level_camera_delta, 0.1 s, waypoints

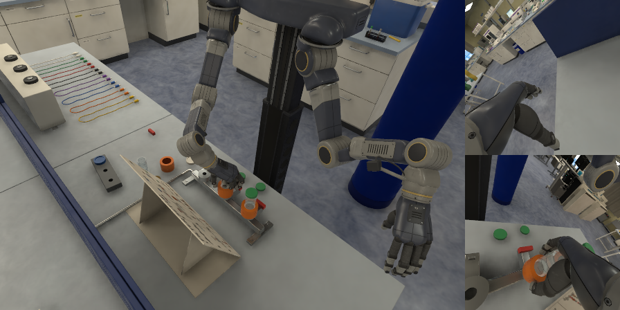R 11 786 682, 0 100 0, 100 0 2, 62, tips 15 8 124, 24 85 125, 6 85 125, -10 40 66, -22 39 60. L 402 611 350, 1 100 0, 27 0 96, 96, tips 15 12 123, 21 -106 124, 4 -106 125, -13 -107 122, -28 -104 102. Base. Camera 895, 3 68 73, 100 -4 0

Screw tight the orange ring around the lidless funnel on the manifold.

R500501499500501500477t500511500i499493500m500494499r500500498l501501499 L500501499500500500500 B500500500
